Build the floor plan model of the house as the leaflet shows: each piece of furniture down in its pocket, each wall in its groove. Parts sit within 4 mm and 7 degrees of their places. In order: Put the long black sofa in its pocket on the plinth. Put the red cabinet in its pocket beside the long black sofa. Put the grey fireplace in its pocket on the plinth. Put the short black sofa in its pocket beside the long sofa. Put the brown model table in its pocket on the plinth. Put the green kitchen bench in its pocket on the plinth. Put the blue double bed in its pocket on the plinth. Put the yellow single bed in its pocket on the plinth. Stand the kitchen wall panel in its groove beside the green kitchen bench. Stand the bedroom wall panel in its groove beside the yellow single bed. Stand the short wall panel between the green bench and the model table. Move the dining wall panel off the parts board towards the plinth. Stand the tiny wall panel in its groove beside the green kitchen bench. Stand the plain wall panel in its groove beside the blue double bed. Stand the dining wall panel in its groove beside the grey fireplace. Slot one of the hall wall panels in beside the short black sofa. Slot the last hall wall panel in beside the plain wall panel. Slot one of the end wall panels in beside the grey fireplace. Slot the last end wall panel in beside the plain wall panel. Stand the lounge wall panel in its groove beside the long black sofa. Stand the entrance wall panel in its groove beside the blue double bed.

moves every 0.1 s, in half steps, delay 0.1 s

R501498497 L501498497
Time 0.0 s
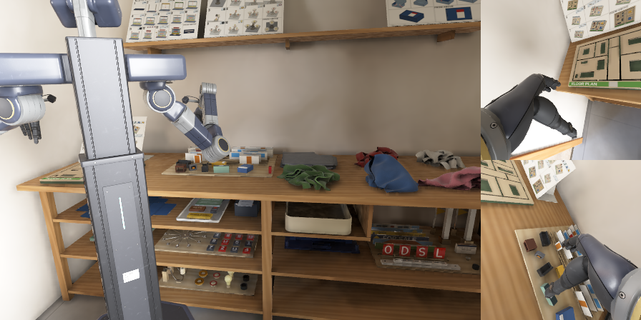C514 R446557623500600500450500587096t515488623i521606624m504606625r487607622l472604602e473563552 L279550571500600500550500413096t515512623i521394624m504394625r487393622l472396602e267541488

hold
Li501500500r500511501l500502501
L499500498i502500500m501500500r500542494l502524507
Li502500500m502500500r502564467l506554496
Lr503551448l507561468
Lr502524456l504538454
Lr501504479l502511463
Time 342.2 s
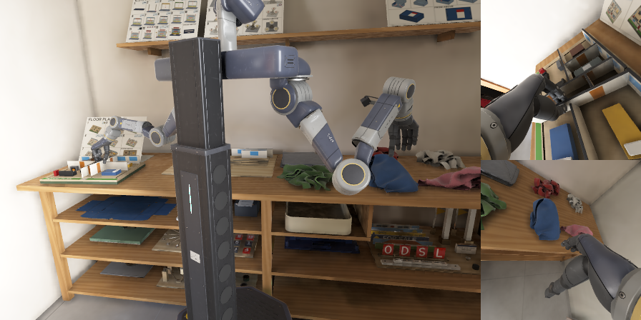C514 R631557501500600500564500577096t515488623i521606624m504606625r487607622l472604602e575563451 L315594636496600502600505495001t514462624i524446626m506445626r490457556l478459551e410554592

L499506498505506502500
L498506496505508504500
L498506496505506502500
L501506497504504500500
L500504500504500500500
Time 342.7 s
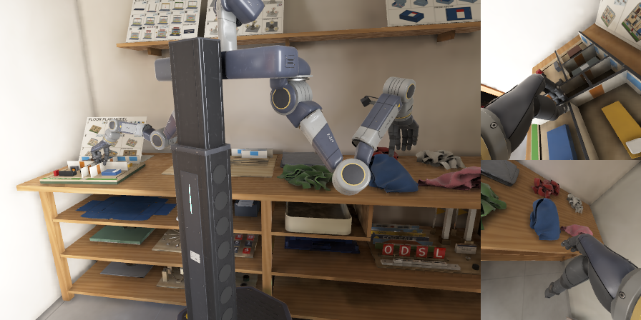C514 R631557501500600500564500577096t515488623i521606624m504606625r487607622l472604602e575563451 L315596636494600507599506491001t514462625i524446626m506445625r490457556l478459551e411556590

L502506499504498500500
hold
L500500500502500499500
L500500500
hold
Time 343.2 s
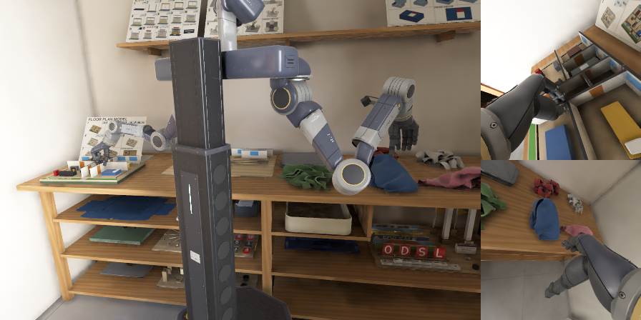C514 R631557501500600500564500577096t515488623i521606624m504606625r487607622l472604602e575563451 L315597636495599509599506491001t514462625i524446626m506445625r490457556l478459551e411557590

Lt501490497i498505498m500505498
Lt500497499i499502499m500502499
Lt500501500i500499500m500499500
Lt500502500i501498500m500498500
Lt500503500i500497500m500496500
Lt500504500i500496500m500496500
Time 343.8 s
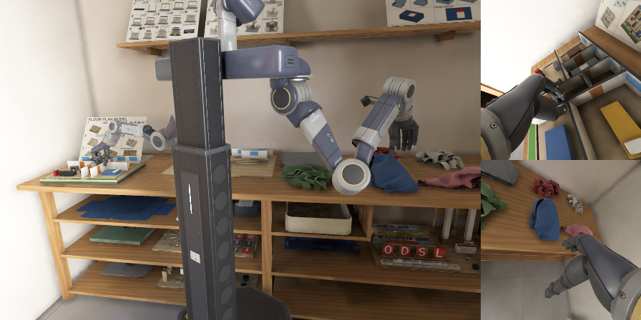C514 R631557501500600500564500577096t515488623i521606624m504606625r487607622l472604602e575563451 L315597636495599509599506491005t514464625i524444626m506443626r490457556l478459551e411557590

Lt501504500i500495500m500496500r500500503l500501503
Lt501502500i500497500m500498500r500501504
Lr500502507l501502506
Ll501501503
L499496498r500500503
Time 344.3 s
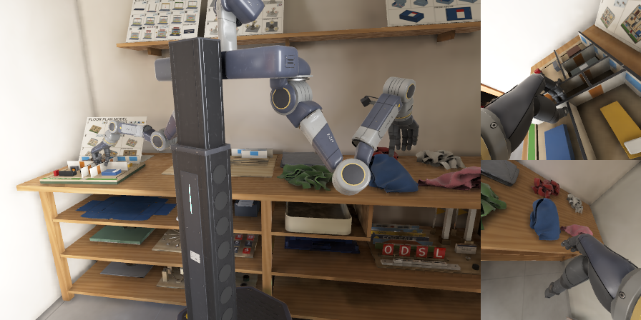C514 R631557501500600500564500577096t515488623i521606624m504606625r487607622l472604602e575563451 L315597636495599509599506491013t515468625i524439625m506439626r490459563l478461556e411557590

L501484497r500500502l500500502
L502468499500502500500i500499500r500500502
L514450509500512500500
L530438518500520500500r500500502l500500502
L556452534497524499500r500501501
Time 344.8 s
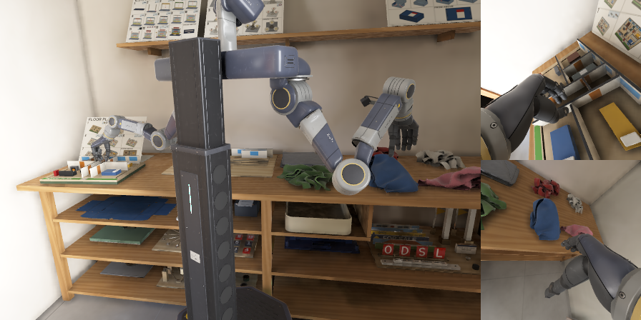C514 R631557501500600500564500577096t515488623i521606624m504606625r487607622l472604602e575563451 L317589638495599510599507485013t515468625i524439625m506439626r490459565l478461558e411557590

L577474547497526499500l501500501
L586488556499528498500
L589496557499528498500
L589500557497530499500
L589500557497532499500
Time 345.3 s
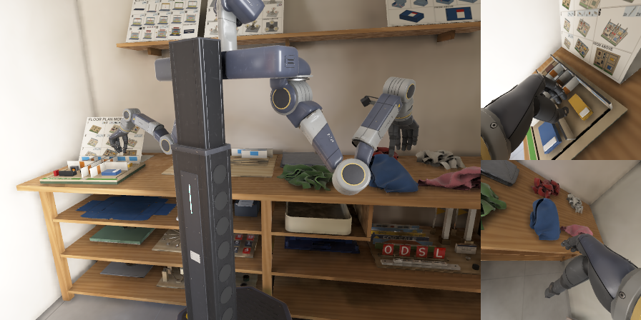C514 R631557501500600500564500577096t515488623i521606624m504606625r487607622l472604602e575563451 L339583652497600509592506460014t515468625i524438625m506439626r490460566l479461559e420563592

L589500557499534498500
L588500555499534498500
L588500555497532499500
L588498555497532499500
L588500555499532498500
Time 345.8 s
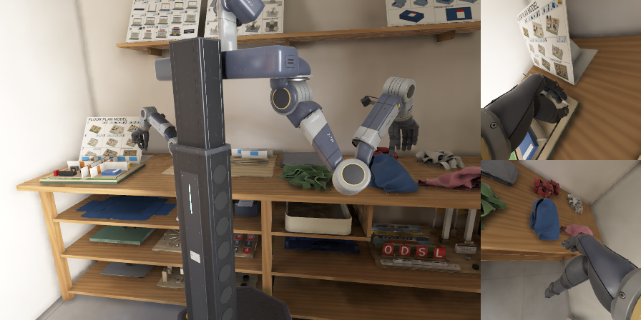C514 R631557501500600500564500577096t515488623i521606624m504606625r487607622l472604602e575563451 L365583668500600506574504433014t515468625i524438625m506439626r490460566l479461559e428567594

L586498556499532498500
L586498556497532499500
L588498555498532501500e511496512
L588500555498532501500
L588500555500532500500
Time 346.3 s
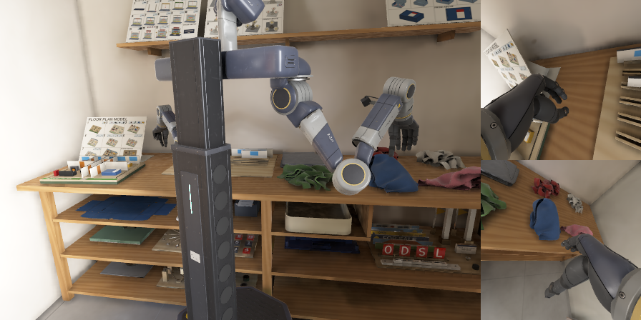C514 R631557501500600500564500577096t515488623i521606624m504606625r487607622l472604602e575563451 L390584684501600504550503414014t515468625i524438625m506439626r490460566l479461559e433567597

L588498555500532500500
L588498555498532501500
L589498557498532501500
L588498555500532500500
L588498555500532500500
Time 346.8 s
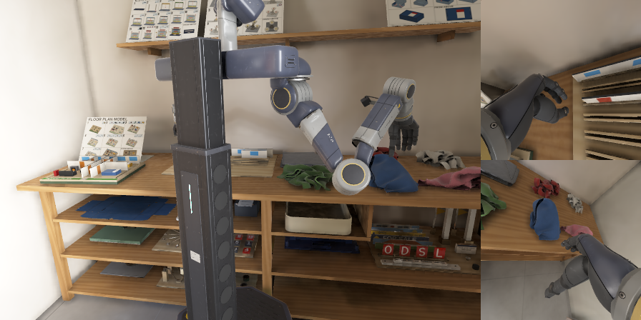C514 R631557501500600500564500577096t515488623i521606624m504606625r487607622l472604602e575563451 L418584701501600502518501402014t515468625i524438625m506439626r490460566l479461559e439562606

L586498556498532501500
L586498556501528502500
L587500553501526502500
L581506550500524500500
L571510544500524500500
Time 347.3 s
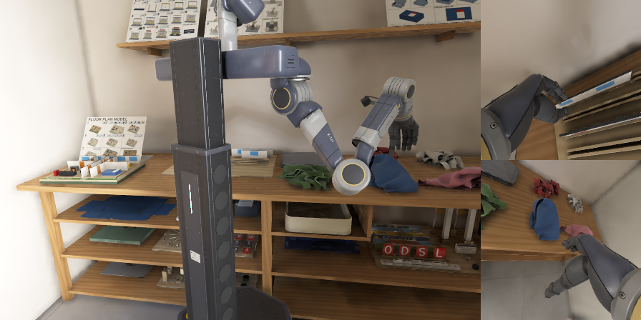C514 R631557501500600500564500577096t515488623i521606624m504606625r487607622l472604602e575563451 L440584715500600500493500400014t515468625i524438625m506439626r490460566l479461559e443555615

L544512527501520502500
L516512509503512501500
L503506501502506499500
hold
hold
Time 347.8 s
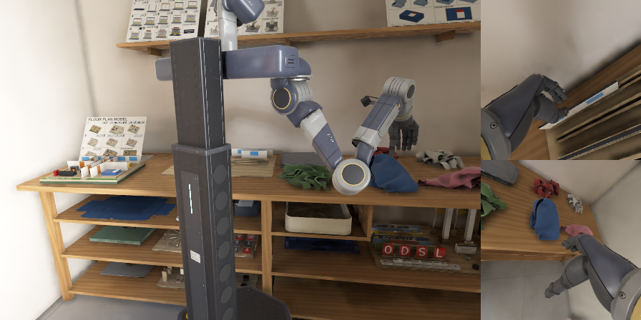C514 R631557501500600500564500577096t515488623i521606624m504606625r487607622l472604602e574563451 L448587721500600500480500402014t515468625i524438625m506439626r490460566l479461559e447548620

hold
L497520495
L495542491
L496546493
L498536496
L501526497
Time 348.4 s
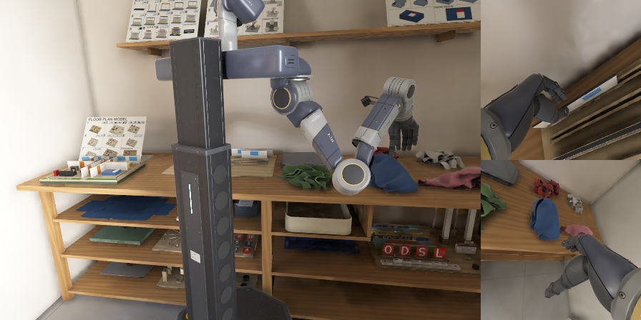C514 R631557501500600500564500577096t515488623i521606624m504606625r487607622l472604602e574563451 L448594720500600500480500402014t515468625i524438625m506439626r490460566l479461559e447551618

L501518497
L499508498
L499502498
hold
Lt500495500i500505500m500505500
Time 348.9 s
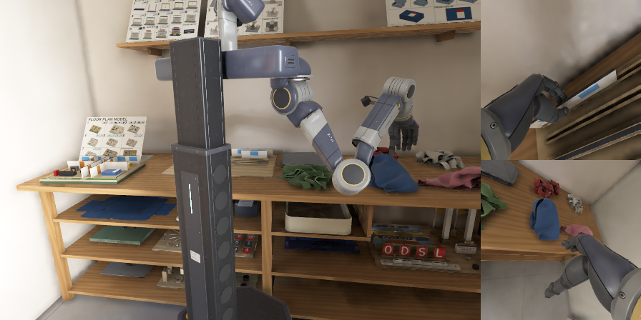C514 R631557501500600500564500577096t515488623i521606624m504606625r487607622l472604602e574563451 L448599720500600500480500402014t515468625i524438625m506439626r490460566l479461559e447551618

L499498498t500494500
Lt500494500i500506500m500506500
Lt500494500i500506500m500506500
Lt500499500i500506500m500501500
Lt501494498i499502499m500502498
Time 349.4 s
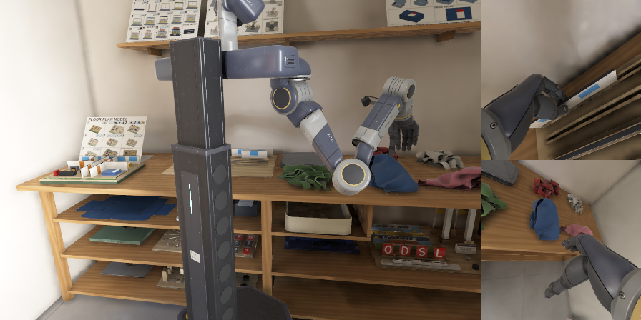C514 R631557501500600500564500577096t515488623i521606624m504606625r487607622l472604602e574563451 L448599720500600500480500402003t515463626i525445626m506445626r490460566l479461559e447551618

Lt501486494i498505497m500505496r500499498l500500499
Lt502479491i497507496m499508495r500500497l500500497
Lt502479492i498509496m499509496
Li498510496r500500497l501499497
Lt502481493r500500497
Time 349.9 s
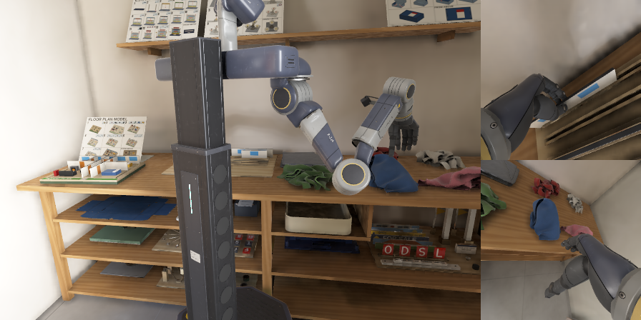C514 R631557501500600500564500577096t515488623i521606624m504606625r487607622l472604602e575563451 L448599720500600500480500402001t515461624i524445625m506445625r490460563l479461557e447551618

Ll501499498
Lr500500497l500500498
L499496498
L499482498r500499497l500500498
L499464498
L499436498
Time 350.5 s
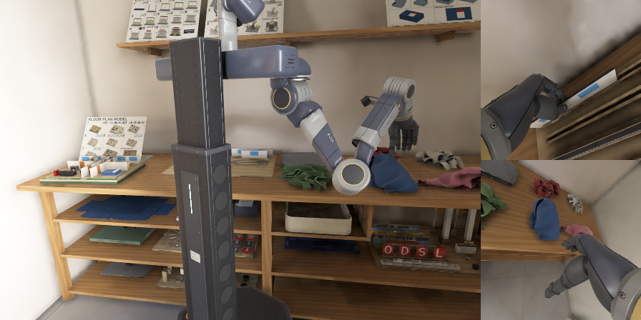C514 R631557501500600500564500577096t515488623i521606624m504606625r487607622l472604602e574563451 L448598720500600500480500402001t515461624i524445625m506445625r490460559l479460553e447551618

L497416495499498498500m499510495r500499498l500499499
L485418490499488498500
L469434480496476500500e483494498
L447456465496470500500r499498499l500499499
L424476450496470500500
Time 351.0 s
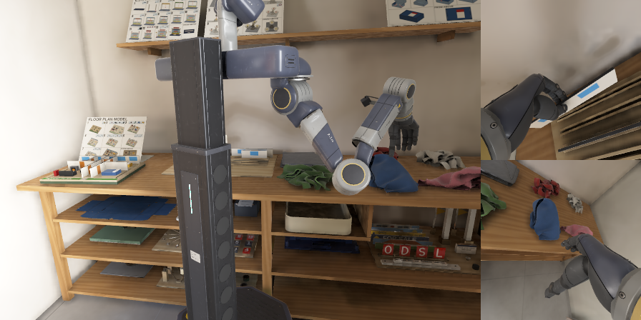C514 R631557501500600500564500577096t515488623i521606624m504606625r487607622l472604602e574563451 L444579718500600499489499401001t515461624i524445625m505445625r490458556l478459551e445549619

L415492446495468498500
L415496446495466498500
L419500446493466499500
L420500447493466499500
L418500448495464498500
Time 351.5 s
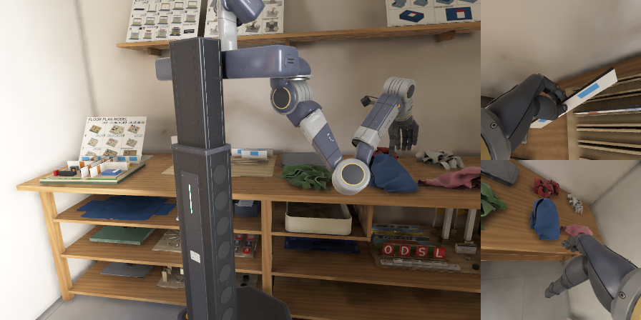C514 R631557501500600500564500577096t515488623i521606624m504606625r487607622l472604602e574563451 L420576702502600494524494403001t515461624i524445625m505445625r490457556l478458551e437557611

L418500448495464498500
L420500447495464498500
L420498447495464498500
L417498446494464497500
L417498446494464497500
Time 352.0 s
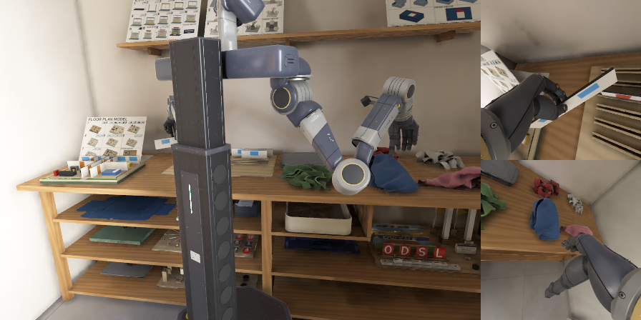C514 R631557501500600500564500577096t515488623i521606624m504606625r487607622l472604602e574563451 L400576689506599491553489416001t515461624i524445625m505445625r490457556l478458551e433558607

L420500447496464497500
L420500447496464497500
L420498447496464497500
L417498446496466497500e466488491
L419500446495466496500e465484489
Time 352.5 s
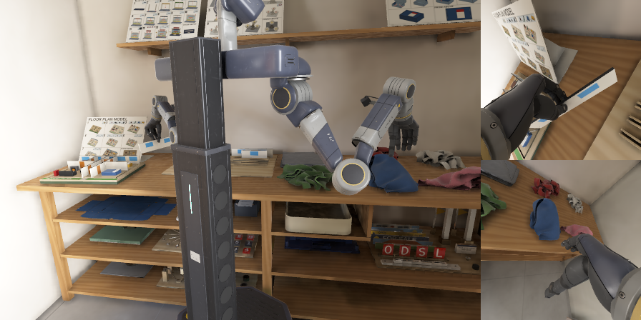C514 R631557501500600500564500577096t515488623i521606624m504606625r487607622l472604602e574563451 L377576675513599491578484440001t515461624i524445625m505445625r490457556l478458551e427557605

L419500446497464495500
L416500445498468496500
L416504445498472496500
L424512450499470498500
L440522459499470498500
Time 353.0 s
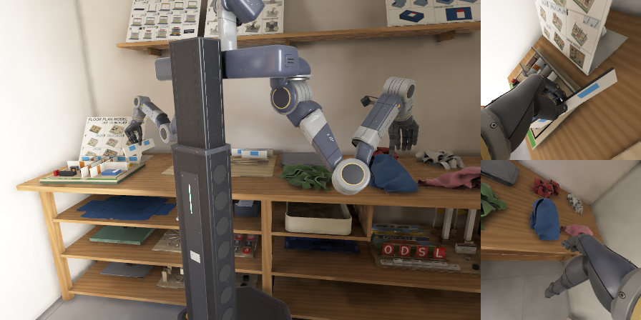C514 R631557501500600500564500577096t515488623i521606624m504606625r487607622l472604602e574563451 L354577660520598493592479468001t515461624i524445625m505445625r490457556l478458551e417551603

L465524473499478498500
L485516490500486500500
L496508497500492500500
hold
L501498497
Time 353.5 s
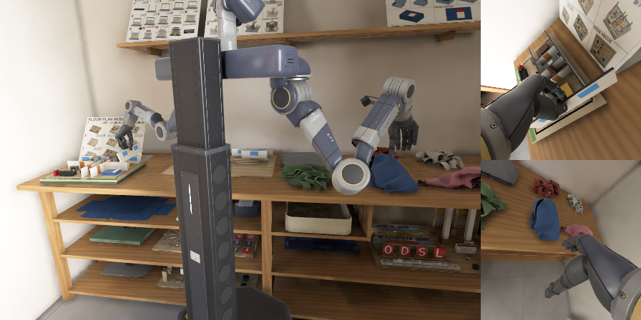C514 R631557501500600500564500577096t515488623i521606624m504606625r487607622l472604602e574563451 L345582655523597497596477486001t515461624i524445625m505445625r490457556l478458551e413549601

hold
hold
B496504500
B490511500
B483518500
B476525499
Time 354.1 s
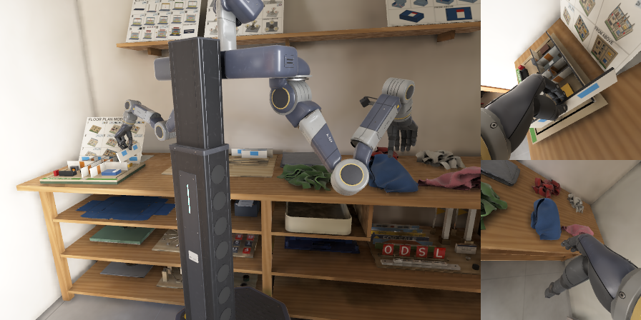C514 R629558501499600500564501577096t515488623i521606624m504606625r487607622l472604602e572563451 L344581655522597497596478486001t515461624i524445625m505445625r490457556l478458551e411550601

B469531499
B464536500
B461541500
B458544499
B455546499
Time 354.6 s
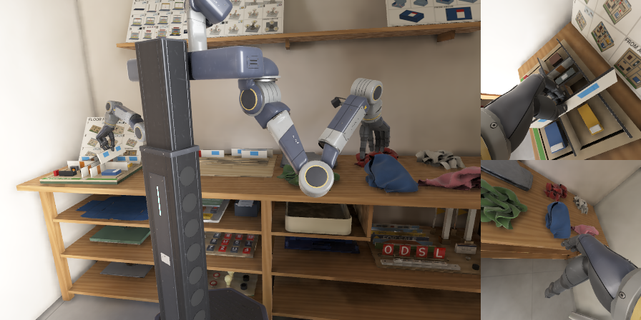C514 R603557499500600500564500577096t515488623i521606624m504606625r487607622l472604602e546563449 L318582653523597497596477486001t515461624i524445625m505445625r490457556l478458551e386550599

B454547500
B455547500
B456545499
B459543499
B462539500
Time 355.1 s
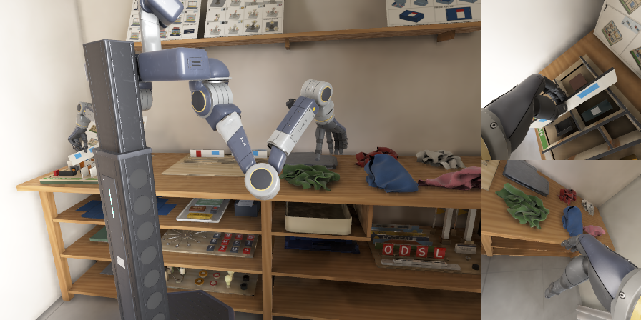C514 R566557496500600500565500576096t515488623i521606624m504606625r487607622l472604602e510563446 L282582651523597497596477485001t515461624i524445625m505445625r490457556l478458551e350549597

B467534500
B472529499
B478523499
Lt501481493i497511496m500509496 B485515500
B493508500
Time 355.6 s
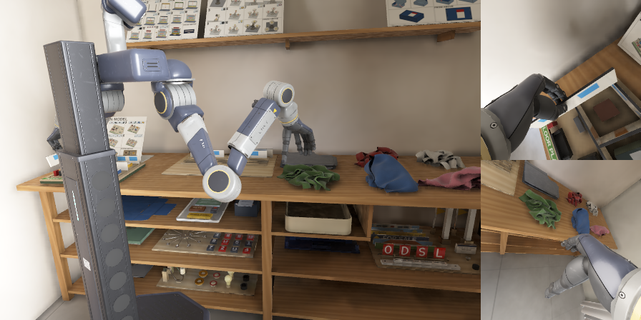C514 R541557494500600500565500576096t515488623i521606624m504606625r487607622l472604602e485563445 L257582649523597497596477485001t515461624i524445625m505445625r490457556l478458551e325550596

hold
hold
hold
hold
hold
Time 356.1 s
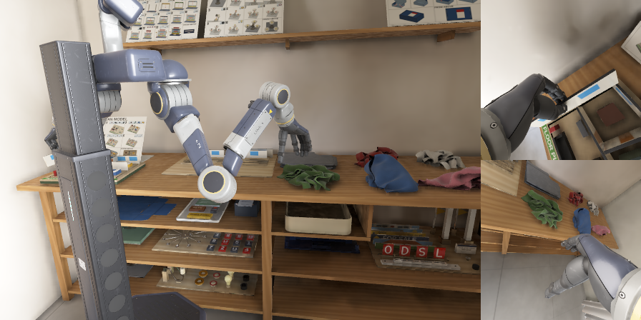C514 R539557494500600500565500576096t515488623i521606624m504606625r487607622l472604602e482563445 L255582650522597497596477485001t514461625i523446626m506445626r490457556l478458551e323550596

hold
hold
hold
L495498487500498504500
L489498479500494509500
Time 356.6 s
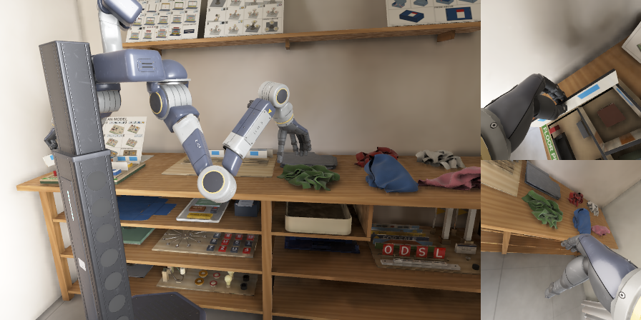C514 R539557494500600500565500576096t515488623i521606624m504606625r487607622l472604602e482563445 L255582649522597497596478485001t514461625i523446626m506445626r490457556l478458551e323550595

L492502484
L496506493
L499512498
L502518499
L506530499
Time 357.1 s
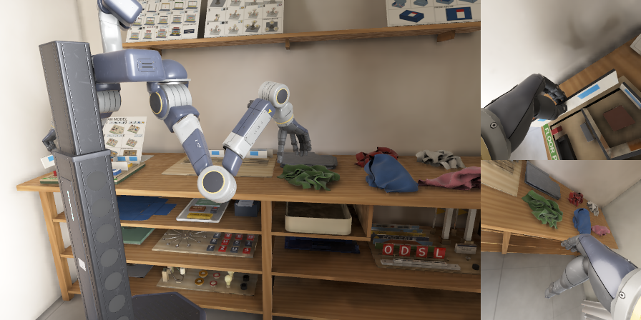C514 R539557494500600500565500576096t515488623i521606624m504606625r487607622l472604602e482563445 L253584647519598497597481488001t514461625i523446626m506445626r490457556l478458551e323552594

L512542501
L513542502
L512534501
L507524501
L502514499
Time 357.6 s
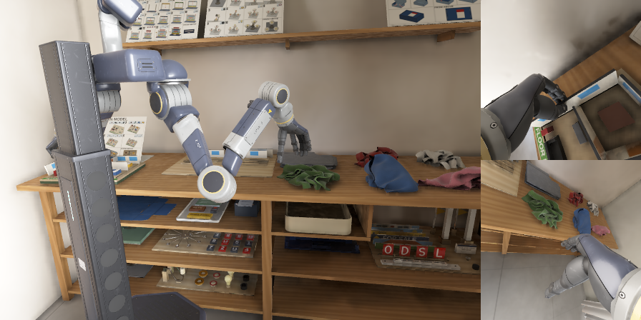C514 R539557494500600500565500576096t515488623i521606624m504606625r487607622l472604602e482563445 L256594647519598497597481488001t514461625i523446626m506445626r490457556l478458551e326557592

L499508498
L496504497
L495500498
L493500499
L493502499501500502500
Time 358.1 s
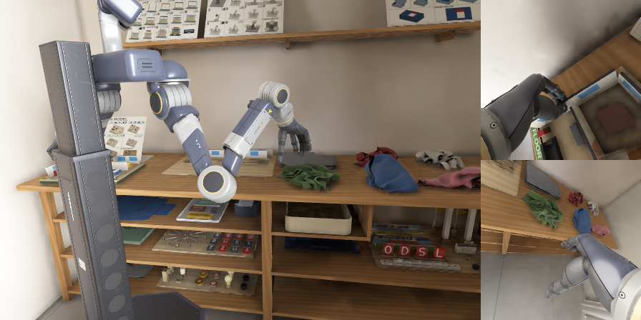C514 R539557494500600500565500576096t515488623i521606624m504606625r487607622l472604602e482563445 L255596648519598497597481488001t514461625i523446625m506446625r490457556l478458551e326556592

L493502499502500504500
L499500498503500514500
L507500496503500523500
L516502496504500525500
L519504497503500523500
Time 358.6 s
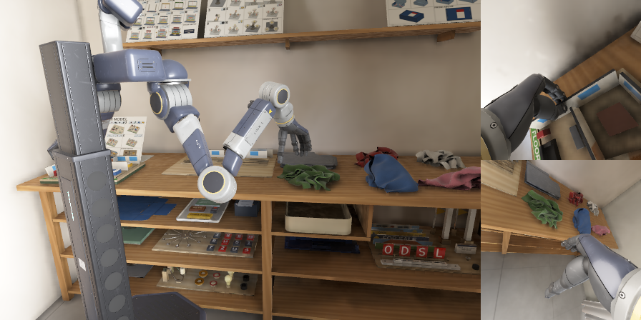C514 R539557494500600500565500576096t515488623i521606624m504606625r487607622l472604602e482563445 L255596648509600499599490487001t514462625i523446625m506446625r490457556l478458551e330561590

L515506499502500517500
L509504500502500508500t503480492i498509496m500508496
hold
L502502499
L502502499500500500500
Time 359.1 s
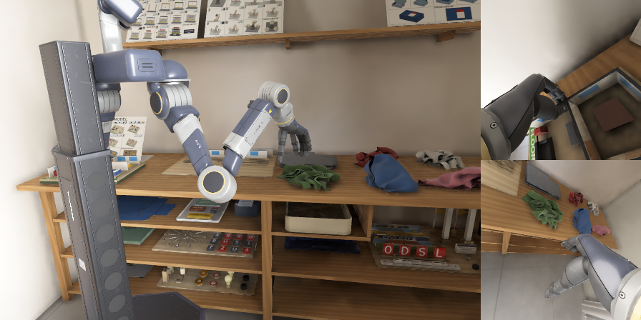C514 R539557494500600500565500576096t515488623i521606624m504606625r487607622l472604602e482563445 L258597647497600501599503488001t514461625i523445625m507445626r490457556l478458551e335567586

hold
Lt502486495i499508497m499507497
Lt501495498i500503499m500502499
Lt500501500i500499500m500499500
Lt500502500i500497500m500498500
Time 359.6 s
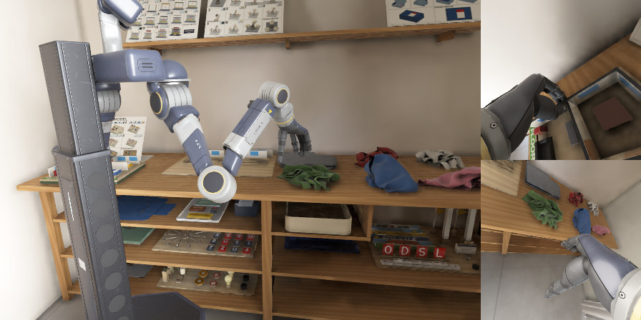C514 R539557494500600500565500576096t515488623i521606624m504606625r487607622l472604602e482563445 L258597647497600501599504488001t514462625i523445625m506445626r490457556l478458551e336567586

Lt500503500i500496500m500496500
Lt500504500i500496500m500496500
Li500496500m500496500r500502504l500502503
Lt501502500i500498500r500501504l501503505
Lr500502507l500501503
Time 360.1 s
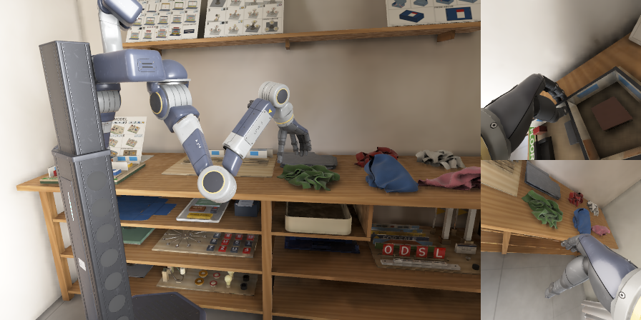C514 R539557494500600500565500576096t515488623i521606624m504606625r487607622l472604602e482563445 L259598648497600501599503488011t514466625i523440625m507440626r490457556l478458551e336567586

Lr500500504l501501505
L499496498r500500503
L499484498r500500502l501501504
L502468499500502500500t500501500i500499500r500500502
L515450503500512500500
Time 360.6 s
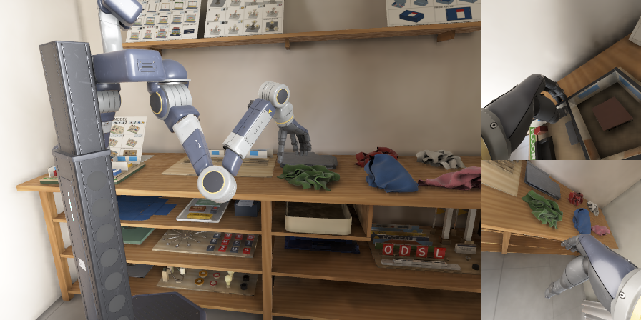C514 R539557494500600500565500576096t515488623i521606624m504606625r487607622l472604602e482563445 L258596648497600501599503488012t515467625i523439625m507439626r490459563l479461558e335567586

L532442508500522500500r500500501
L561454517500526500500r500501501
L589474527500526500500
L600488531499528498500r500501501
L600496531499532498500e527520486
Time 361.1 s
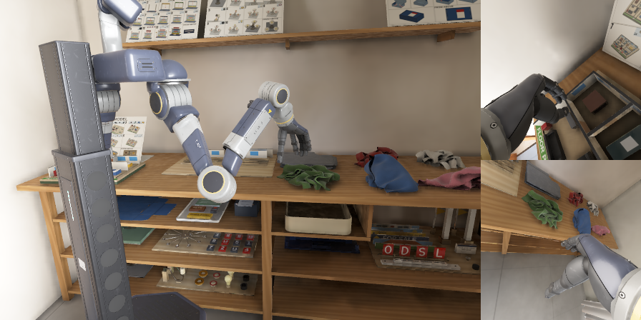C514 R539557494500600500565500576096t515488623i521606624m504606625r487607622l472604602e482563445 L275584653496600502594504466014t515468625i523438625m507439626r490460566l479461559e341570585

L601500533499534498500e525518482
L602502530499534498500
L602500530499534498500
L601500533499534498500
L601500533499534498500
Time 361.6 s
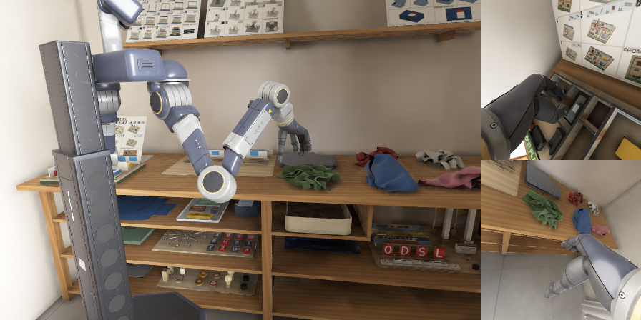C514 R539557494500600500565500576096t515488623i521606624m504606625r487607622l472604602e482563445 L301584661497600501580503441014t515468625i523438625m507439626r490460566l479461559e347574582

L600500531499534498500
L600500531499536498500
L600500531499536498500
L600500531499534498500
L601500533500534500500e507498510
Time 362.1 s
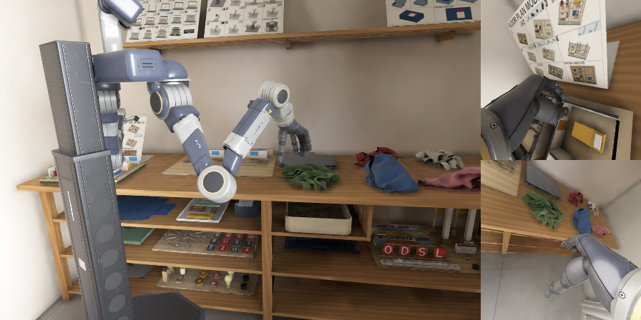C514 R539557494500600500565500576096t515488623i521606624m504606625r487607622l472604602e482563445 L329584670498600501556502417014t515468625i523438625m507439626r490460566l479461559e353575582

L601498533502534499500
L598498532501534497500
L600500531499534498500
L600500531499534498500
L600500531500534500500
